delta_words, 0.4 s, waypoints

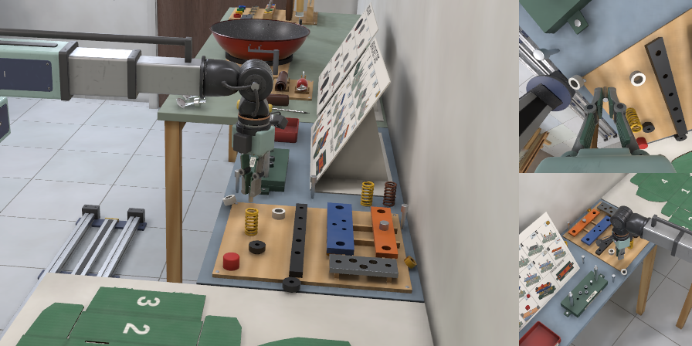R 7 626 1390, 0 100 0, 82 0 -57, 8. Camera 1487, 2 39 92, 100 -4 0

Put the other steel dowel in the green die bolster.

R left 23 up 50 away 110 ccw 6 close 8
